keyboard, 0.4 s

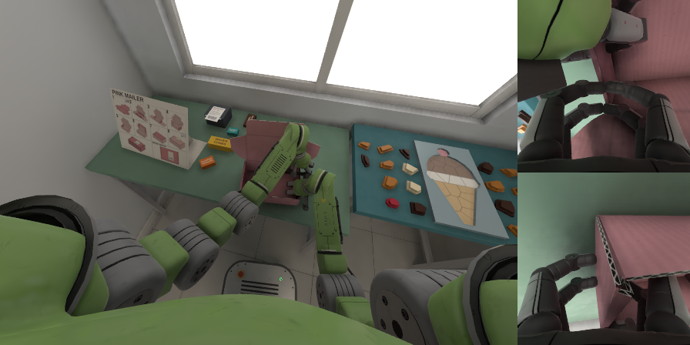R 170 744 369, -14 93 35, -99 -16 2, 11, tips 19 -15 129, 18 11 128, -18 6 129, -18 -16 129. L 186 681 434, 26 96 8, -91 21 36, 0, tips 19 8 129, 18 -4 126, -18 -6 131, -18 6 130. Base. Head 6 58. Camera 1561, 0 85 53, 100 0 0

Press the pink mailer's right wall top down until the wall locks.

R> x4 L> a2 f16 s1 thumb 0 -15 -10 index 0 20 -14 middle 0 20 -17 ring 0 -21 -17
